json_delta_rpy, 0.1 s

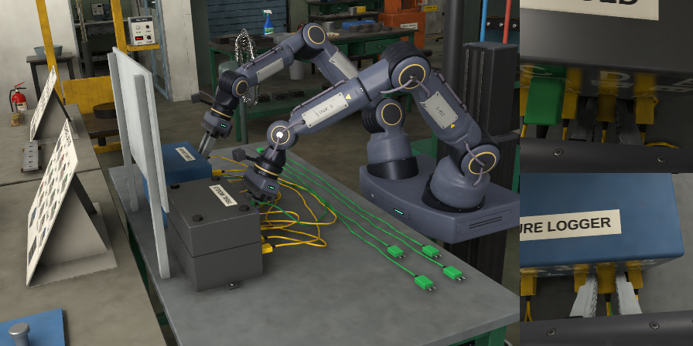R 664 -222 973, 50 0 -87, 1 -100 0, 21. L 665 118 907, 50 0 -87, -1 -100 0, 21. Camera 1033 1237 1456, -33 -88 -35, -93 37 -6

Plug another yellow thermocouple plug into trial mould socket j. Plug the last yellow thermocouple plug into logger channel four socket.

{"right": {"grip": 0.28}, "left": {"position": {"x": -0.4, "y": 0.0, "z": 0.0}, "grip": 0.33}}
